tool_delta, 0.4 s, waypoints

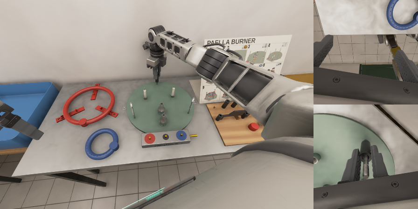R 1 414 536, 0 100 0, 56 0 83, 19. L -358 274 132, 0 100 0, 99 0 -14, 110. Base. Head -22 52. Camera 1340, 0 78 62, 100 0 0

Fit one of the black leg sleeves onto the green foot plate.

R500500522500500500494 L500500500 B500500500
